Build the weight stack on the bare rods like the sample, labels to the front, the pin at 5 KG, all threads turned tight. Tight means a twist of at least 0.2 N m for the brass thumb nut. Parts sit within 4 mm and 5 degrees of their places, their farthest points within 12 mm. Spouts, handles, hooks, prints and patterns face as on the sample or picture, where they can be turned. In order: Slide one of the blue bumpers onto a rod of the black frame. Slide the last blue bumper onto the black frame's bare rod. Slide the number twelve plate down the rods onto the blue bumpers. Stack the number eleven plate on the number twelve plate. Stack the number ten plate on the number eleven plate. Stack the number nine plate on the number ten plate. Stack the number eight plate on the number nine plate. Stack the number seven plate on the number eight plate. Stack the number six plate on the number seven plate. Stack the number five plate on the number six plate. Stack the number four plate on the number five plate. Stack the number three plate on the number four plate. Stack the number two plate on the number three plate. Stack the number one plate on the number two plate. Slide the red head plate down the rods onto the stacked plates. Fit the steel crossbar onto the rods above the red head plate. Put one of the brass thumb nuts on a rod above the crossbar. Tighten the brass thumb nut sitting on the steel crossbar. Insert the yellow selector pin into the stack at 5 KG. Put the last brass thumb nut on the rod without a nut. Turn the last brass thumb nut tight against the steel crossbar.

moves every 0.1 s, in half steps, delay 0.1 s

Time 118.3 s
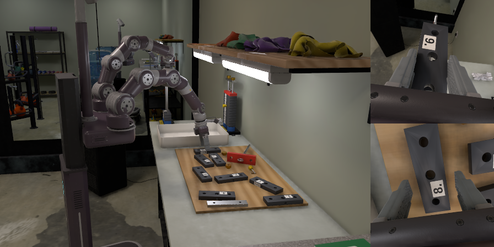C515 R530652692521598504521500402070e478549656 L470552825490552585599501511050e424513730

L495484614
Re502506501 L489490603504500500500e525564577
L489494577
L493492549
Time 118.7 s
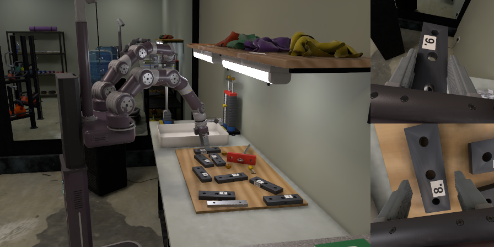C515 R530651692521598504521500402070e478549656 L469552846489552585599501513050e428523743

L496490520
hold
hold
hold
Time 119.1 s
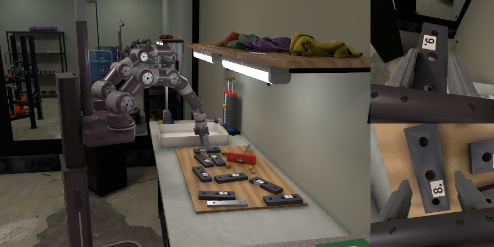C515 R530652692521598504521500402070e478549656 L468552851489551585599500513050e430528749

hold
hold
R500498496
hold
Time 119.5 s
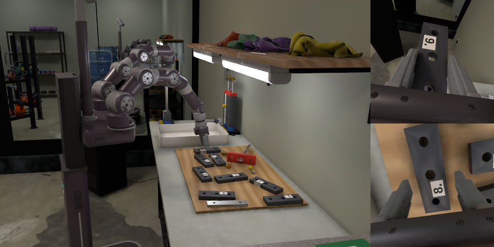C515 R530652692521598504521500402070e478549656 L468552851489551585599500512050e430529749

hold
hold
L498492495
hold
R495504496 L498504495e505524504
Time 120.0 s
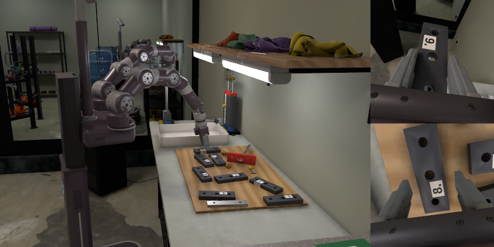C515 R530652692521598504521500402070e478549656 L468552851489551585599500512050e430529749

R492516499503498499500 L498524493
R489526500 L498544495
R496524500500498500500 L498548495
R497520497 L496552494
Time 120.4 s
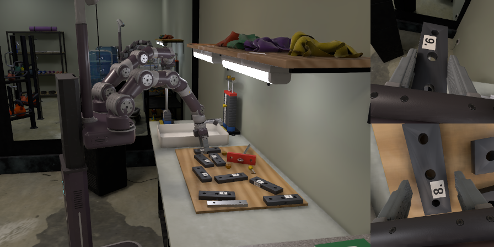C515 R529656692521598505522500402070e478553657 L469559851489551585599500512050e430531749

L497542492
R498500495 L497526492
L497506492
L498492493
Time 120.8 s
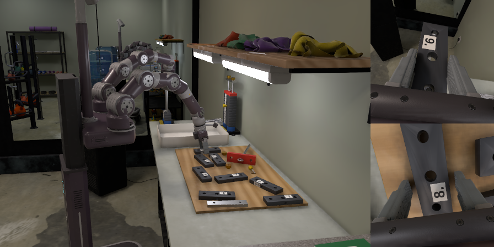C515 R529658692520598505522500402070e478554657 L468569851489551585599500512050e430532749

hold
hold
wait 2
L497488492504500500500
L497486490
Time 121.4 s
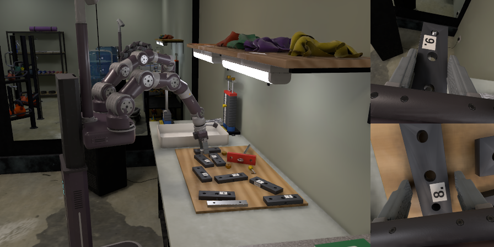C515 R529658692520598505522500402070e478554657 L469569851489551585599500512050e430532749

L497488490
hold
hold
hold
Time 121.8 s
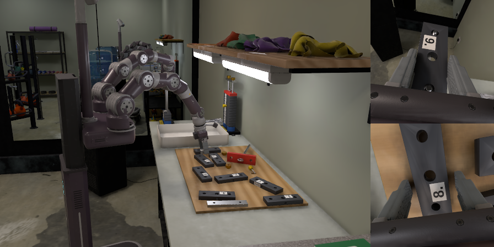C515 R529658692520598505522500402070e478554657 L468568851489550586599500512050e429532748

R499498497500500500460 L498498495
R497498497500500500460 L498508495
R497498497500500500460 L498524495
R497498497500500500490 L498540495
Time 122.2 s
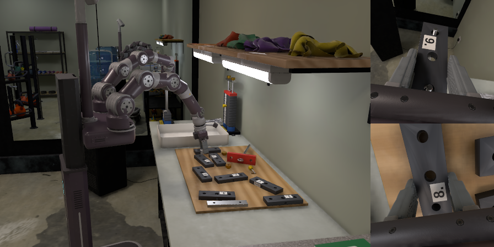C515 R529658692520598504522500402050e478554657 L468572851489550586599500513050e430533749

R497498497500500500490 L498564495
R497498497502500501490 L498590495
L498608493
R497494497 L498614493
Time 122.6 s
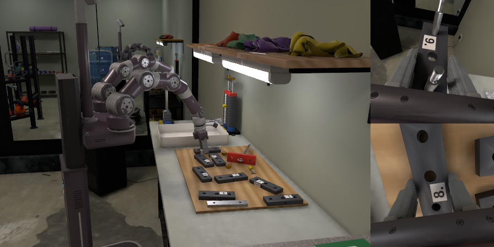C515 R529658692520598504522500402050e478554657 L469591851489550586599500513050e432540751

R497474497 L498616493
R499452497 L498614493
R504434500501500496500 L499608491
R501432498 L499598491503502499500
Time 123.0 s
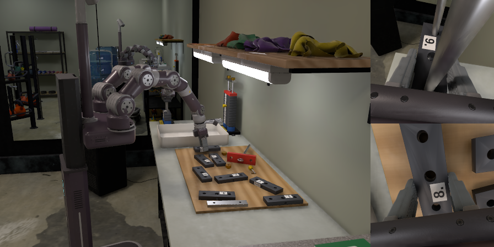C515 R528651692520598505522500402050e477549656 L469617851489550586599500513050e435556754

R501452498 L501576492
L500552494
L500530494
L500518494
